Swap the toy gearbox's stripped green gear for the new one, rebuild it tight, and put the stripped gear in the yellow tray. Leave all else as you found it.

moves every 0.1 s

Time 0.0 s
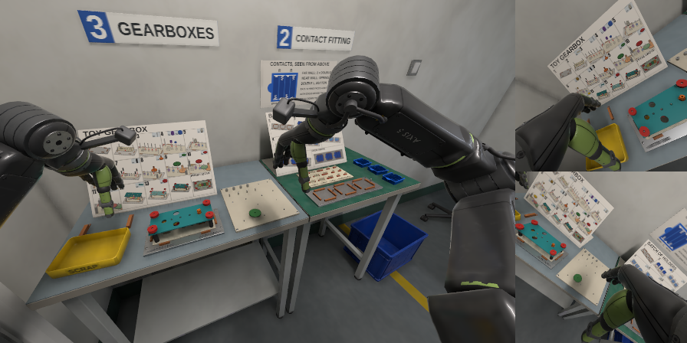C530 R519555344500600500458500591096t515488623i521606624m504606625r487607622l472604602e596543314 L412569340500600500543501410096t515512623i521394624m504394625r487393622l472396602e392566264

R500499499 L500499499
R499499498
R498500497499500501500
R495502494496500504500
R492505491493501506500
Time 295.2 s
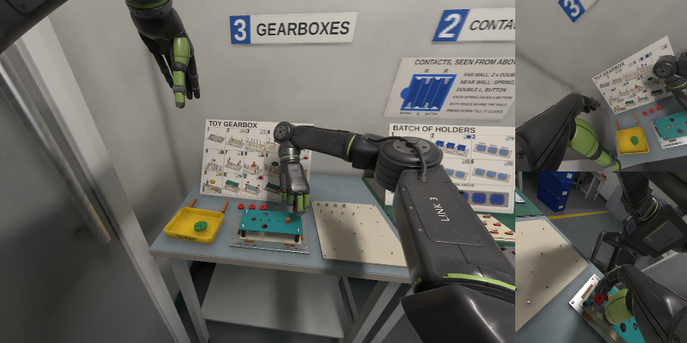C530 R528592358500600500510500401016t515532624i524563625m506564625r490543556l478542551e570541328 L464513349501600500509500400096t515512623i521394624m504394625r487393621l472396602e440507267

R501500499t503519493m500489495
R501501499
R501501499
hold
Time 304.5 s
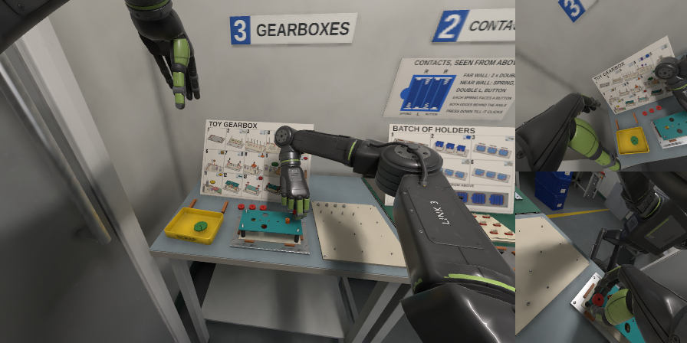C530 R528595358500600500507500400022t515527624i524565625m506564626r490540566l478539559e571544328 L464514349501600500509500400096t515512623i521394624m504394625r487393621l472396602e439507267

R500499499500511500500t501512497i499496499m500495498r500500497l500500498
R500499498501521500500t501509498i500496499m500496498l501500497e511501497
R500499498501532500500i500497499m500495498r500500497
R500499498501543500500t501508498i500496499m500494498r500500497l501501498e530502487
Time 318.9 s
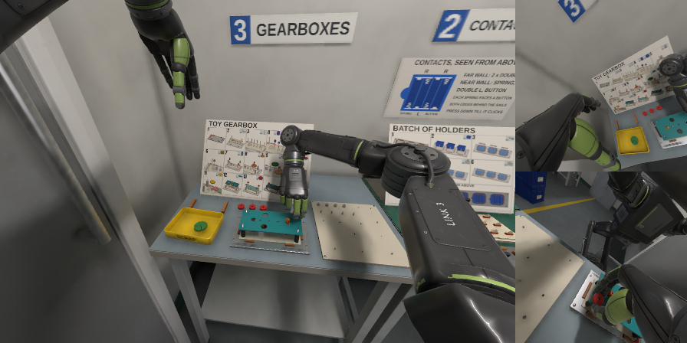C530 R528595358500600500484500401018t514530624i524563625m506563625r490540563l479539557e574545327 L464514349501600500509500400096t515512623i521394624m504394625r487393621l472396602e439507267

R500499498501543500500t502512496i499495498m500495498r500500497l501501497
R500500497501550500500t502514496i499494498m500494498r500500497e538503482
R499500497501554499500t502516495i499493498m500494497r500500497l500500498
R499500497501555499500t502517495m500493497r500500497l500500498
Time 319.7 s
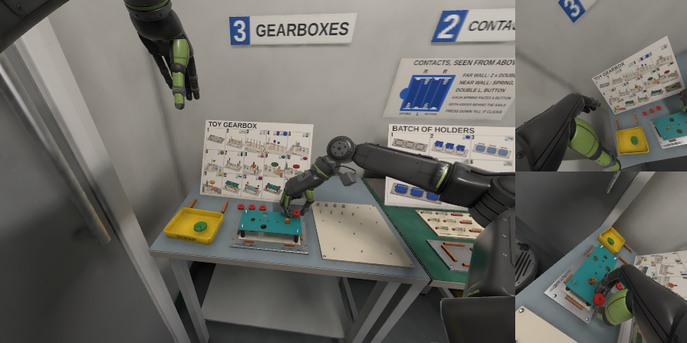C530 R528595358500600500401500513017t513530624i523561625m506563624r491541558l479540552e605550307 L464514349501600500509500400096t515512623i521394624m504394625r487393621l472396602e438507267

R498502498501545499500r499501499l500501499
R499501498501543499500
R499501498501543499500e505499492
R499501498501543499500t505517495r500501499l500501499
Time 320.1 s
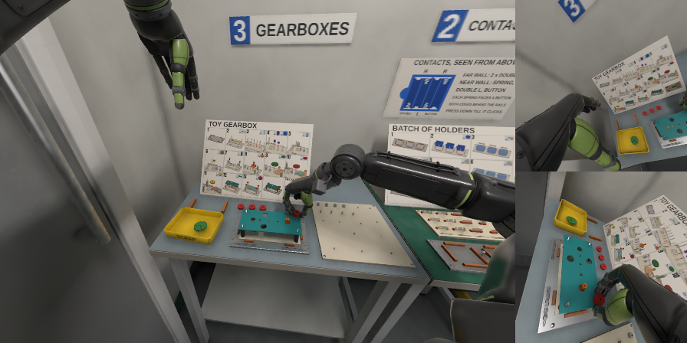C530 R528594358499600500429500571017t513530624i523561625m506563624r490541557l478541552e610551302 L464514350501600500509500400096t515512623i521394624m504394625r487393621l472396602e439507267

R499501498502542498500
R499501499502544498500e487495515
R499500499501548498500
R499500499501552499500
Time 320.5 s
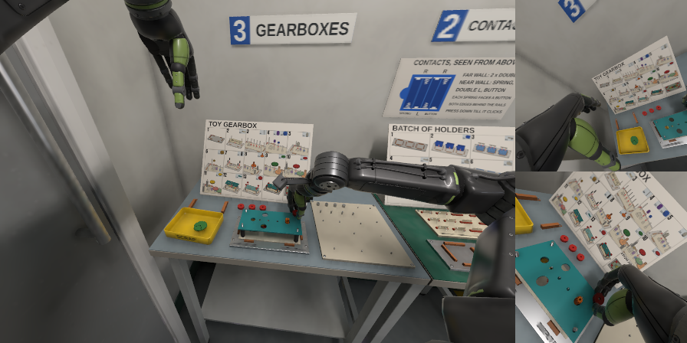C530 R527595358499600499490500599017t514531624i523562625m506563625r490542556l478542551e605548307 L464513350500600500509500400096t515512623i521394624m504394625r487393621l472396602e439507267

R499500499502554498500
R499499499502554498500e455476531
R499499500501555498500
R499498500501555498500e451481524
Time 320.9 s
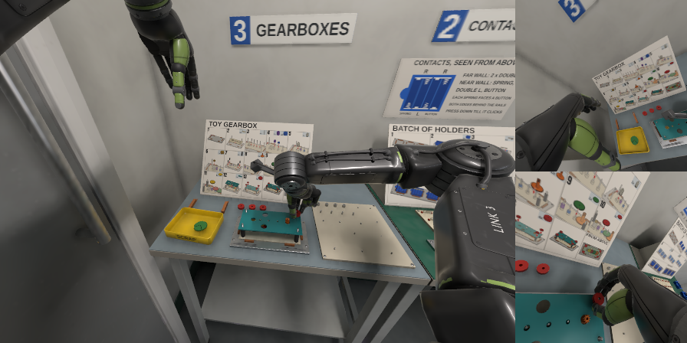C530 R527595358499600500566501575017t515531624i524563625m506564625r490542556l478542551e587539320 L464514350501600500509500400096t515512623i521394624m504394625r487393621l472396602e439507267

R499498500501554498500e453479517
R500498500501554498500e456477511
R500498500501555498500e460481508
R500497500501547498500e469487505
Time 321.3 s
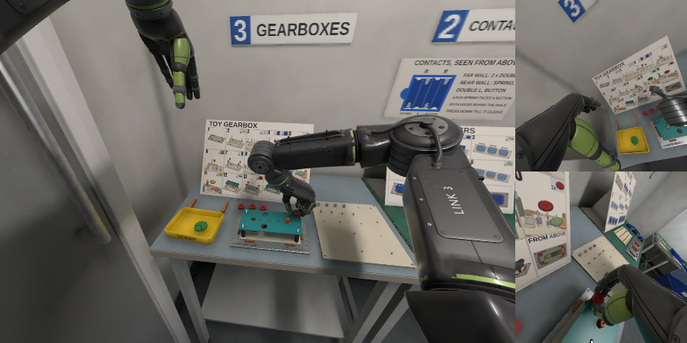C530 R527596358500600500600500504017t515531624i524563625m506564625r490542556l478542551e569531325 L464514349501600500509500400096t515512623i521394624m504394625r487393621l472396602e440507267

R499497499501525499500
R500497499500507499500
Rt502515495i499492497m499492497r500501500
hold
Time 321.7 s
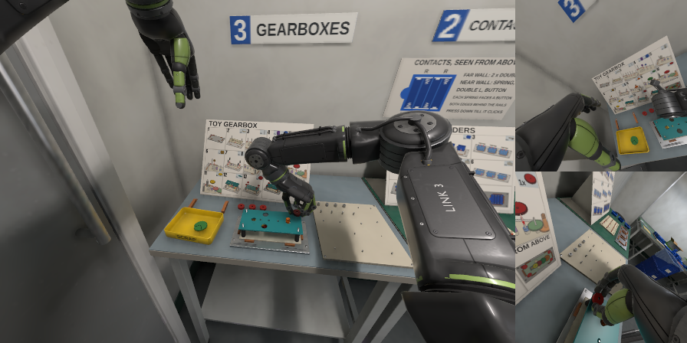C530 R527595358500600500600500491017t515531624i524563625m506563625r490542556l478542551e565529325 L464513349500600500509500400096t515512623i521394624m504394625r487393621l472396602e440507267

hold
R499499499500493500500t501513496i499494498m500494498
R500499499500484500500t500505498i499497499m500497499
R500498499500469501500t500499500i500501500m500501500
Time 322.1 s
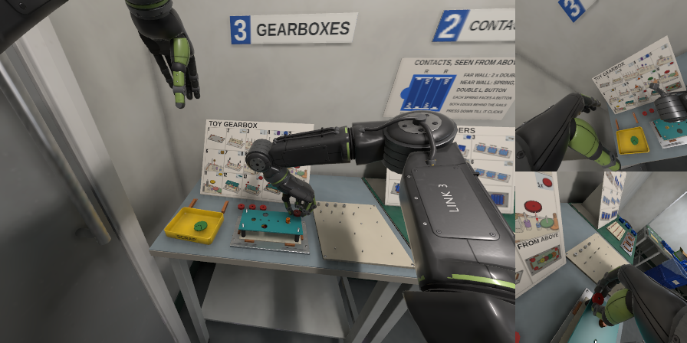C530 R527596358500600500600500508018t515530624i524563625m505563625r490543556l478542551e567529325 L464513349501600500509500400096t515512623i521394624m504394625r487393621l472396602e440507267

R500498499499455501500t500497500i500503500m500503500e525496490
R500498499499449500500t500496500i500504500m500505500
R500498498499448500500
R499499498499447501500m500502500
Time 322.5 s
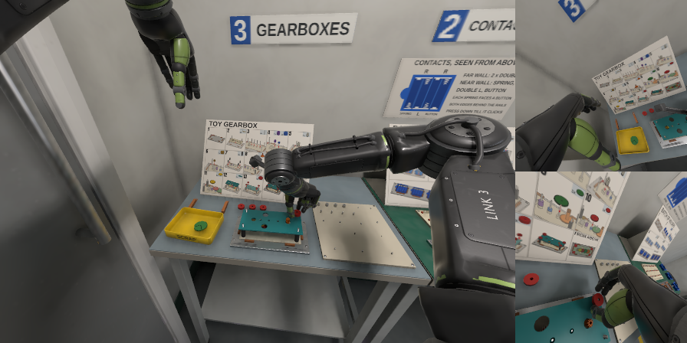C530 R527595358500600500573500568026t516527624i524567625m505568625r490543556l478542551e580529320 L464513349501600500509500400096t515512623i521394624m504394625r487393621l472396602e440507267

R499499498499447501500t500498500i500501500r500499502l500499501
R499499498498447501500i500501500m501501500r500499504l501498505e549535477
R499499498498448501500l500498504
R500500498499449501500i500501500r500499506l501498504
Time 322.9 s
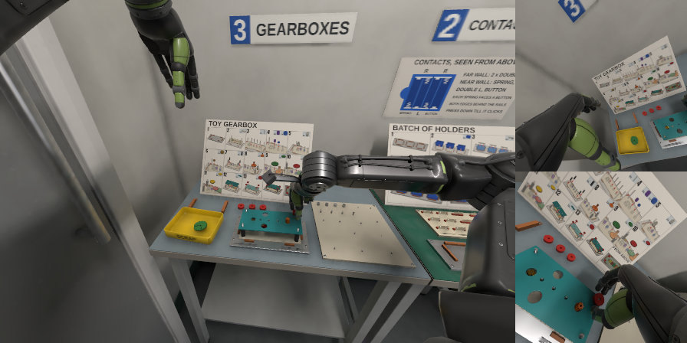C530 R527594358501600499493501600029t515525624i524568625m506569625r490542560l478540555e600541310 L464513350501600500509500400096t515512623i521394624m504394625r487393621l472396602e440507267

R499500498499451501500l501498503
R499500498499454501500r500499505l501499503
R499499499499456502500r500500502
R499499499498457502500r500500502l500500501
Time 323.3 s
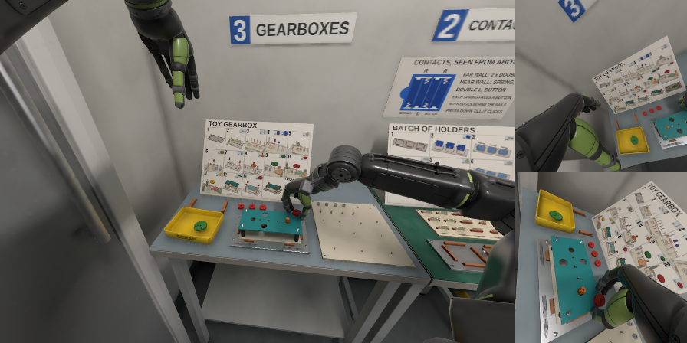C530 R527594358501600500431500572029t515525624i524569625m506569625r490541565l479538558e609550302 L464513350501600500509500400096t515512623i521394624m504394625r487393621l472396602e440507267

R500499499498457501500l500500501
R500499499499457501500
R499498499499456501500l500501501
R500498498499455501500
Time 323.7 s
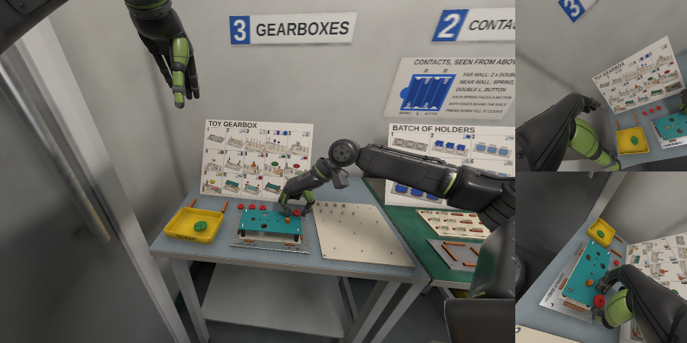C530 R527594358501600500401501516029t515525624i524569625m506569625r490541566l479539559e607550305 L464513350501600500509500400096t515512623i521394624m504394625r487393621l472396602e439507267

R500498499499452501500
R500498499499449501500
R500497499499447501500
R500497499499447501500
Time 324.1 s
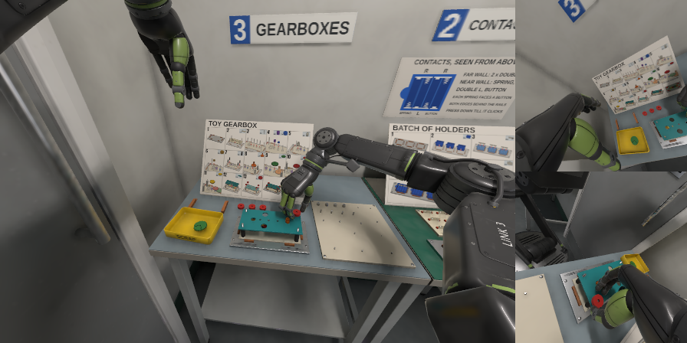C530 R528594358500600500418500443029t516525624i524569625m506569625r490541566l479539560e595548316 L464513350501600500509500400096t515512623i521394624m504394625r487393621l472396602e439507267

R500498500499447501500
R501499500499447500500e458492522
R501500499499447499500
R501499499500448499500e463493515
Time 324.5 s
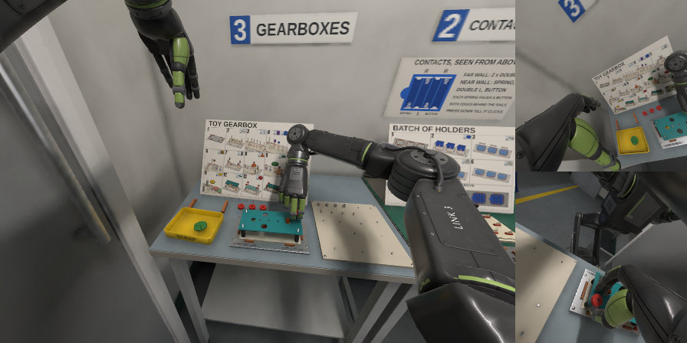C530 R528595358499600500473500404029t516525624i524569625m506569625r490541566l479539560e577546326 L464513349500600500509500400096t515512623i521394624m504394625r487393621l472396602e439507267

R501499499500460499500
R501498500500480499500
hold
hold
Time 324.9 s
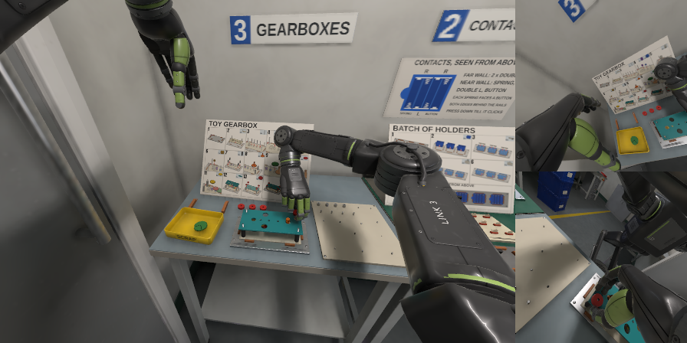C530 R528595358500600500510500401029t516525624i524569625m506569625r490541566l479539560e571544328 L464513349501600500509500400096t515512623i521394624m504394625r487393621l472396602e440507267

hold
Rt499504500i500497500m500495500
R499499498500501500500
R499499498500502500500m500495500
R500499499501503500500t500498500i500497500m500496500
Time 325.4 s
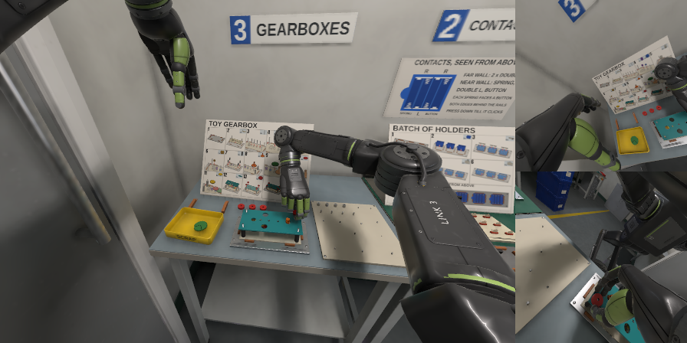C530 R528595358500600500509500400023t515527624i524566625m506564625r490541566l479539560e571544328 L464513349501600500509500400096t515512623i521394624m504394625r487393621l472396602e440507267

R500499499501506500500
R500499498500510500500i500497500m500499500
R500499498500521500500t500502500i500501500m500499499e511499496
R500499499501532500500t501510498i499498499m500496498r500500498l500500499
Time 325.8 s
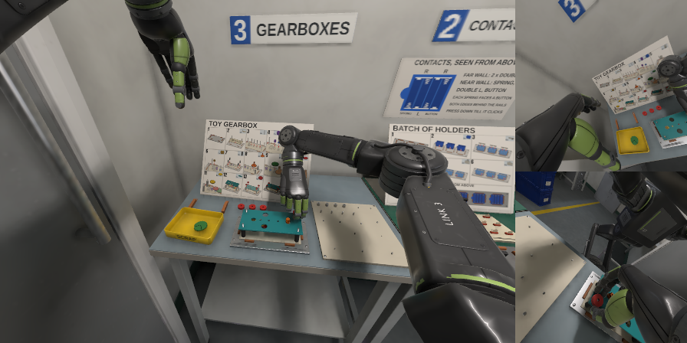C530 R528595358500600500491500400023t515526624i524563625m506563625r490541566l479539560e574544327 L464513349501600500509500400096t515512623i521394624m504394625r487393621l472396602e440507267

R500500499501543499500t502516496i499495498m500493497r500500497l501500497
R500500498501551499500t502517495i499493498m499491496e538504482
R499500497501554500500t502515496m499491497r500500497l501501497
R499500497502555500500t502515496m499491497r500500497
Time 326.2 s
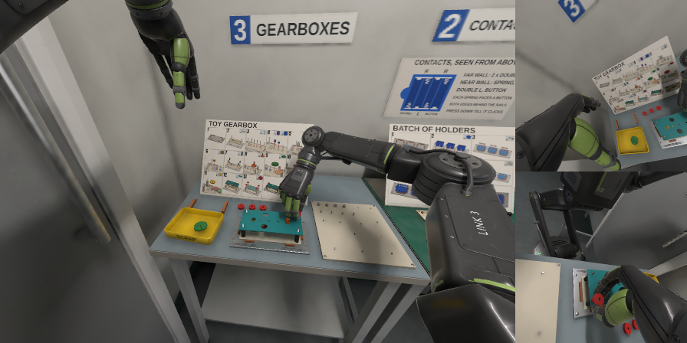C530 R528595358501600500427501431017t514529623i523562624m506561624r490540563l479540556e589546320 L464514349501600500509500400096t515512623i521394624m504394625r487393621l472396602e439507267

R499500497502555499500l500500498e542507469
R499501497501554499500r500500497l500500498
R499501497501551500500
R499501497501547500500r500501497l500501498
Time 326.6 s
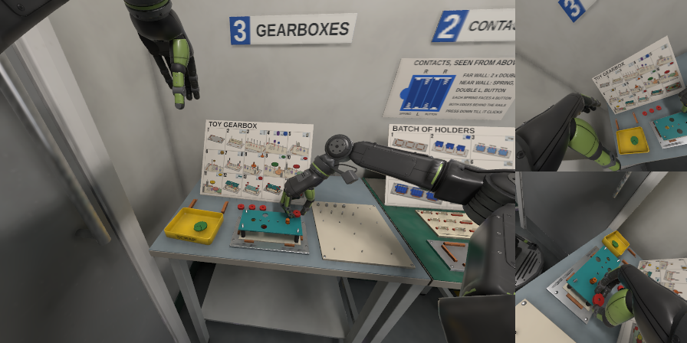C530 R528595358501600500400501505017t514529624i523561624m506561625r490540559l479540554e605550307 L464514349501600500509500400096t515512623i521394624m504394625r487393621l472396602e439507267

R499501497501545499500
R499502498501544499500e511503486
R499502498502543499500t504516495r499501498l500501498
R499501497502542499500
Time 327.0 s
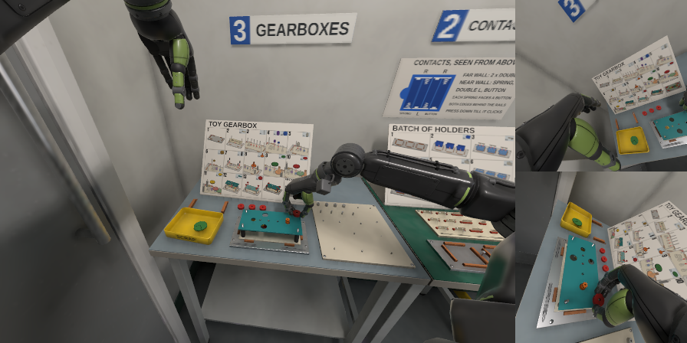C530 R528595358500600500424500565017t513529623i523561624m505561625r490542557l479541552e610551302 L464514350501600500509500400096t515512623i521394624m504394625r487393621l472396602e439507267

R499501498501542499500
R499501498501544499500e488495514
R499500498501548498500
R499500498501552498500
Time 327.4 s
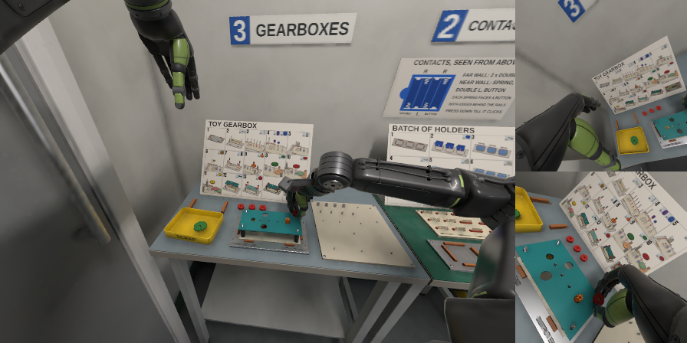C530 R528595358499600500471500596017t514530623i523562624m505562625r490542556l478542551e605548307 L464514350500600500509500400096t515512623i521394624m504394625r487393621l472396602e439507267

R498500499502554498500t503514496m500490496r500501500
R499499499502555498500e453476532
R499498499501555498500
R499498499501554498500e452480523
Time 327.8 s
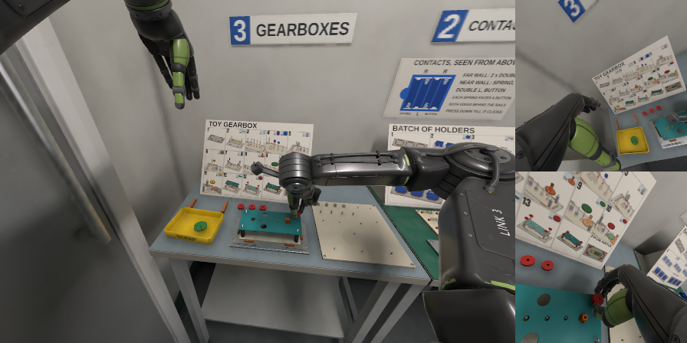C530 R527595358499600500549500587017t515530623i523562624m506562625r490543556l478542551e587540320 L464514350501600500509500400096t515512623i521394624m504394625r487393621l472396602e439507267

R499498499501554498500e453476516
R499498500501555498500e455476511
R499497500501555498500e460482508
R499497500501546498500e470488505
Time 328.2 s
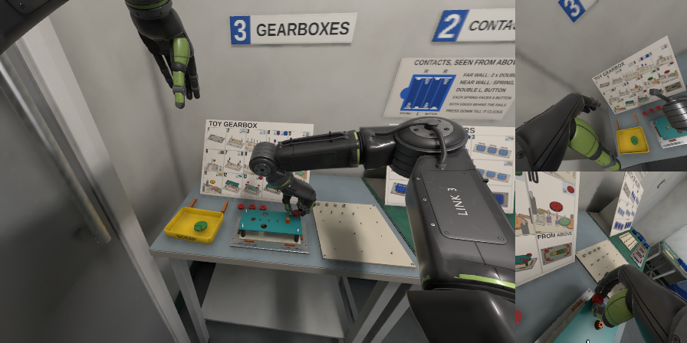C530 R527596358500600500599500513017t515530623i523562624m506562625r490543556l478542551e569530325 L464513349501600500509500400096t515512623i521394624m504394625r487393621l472396602e440507267

R499497499501525499500
hold
hold
Rt502510498i499496499m500493497
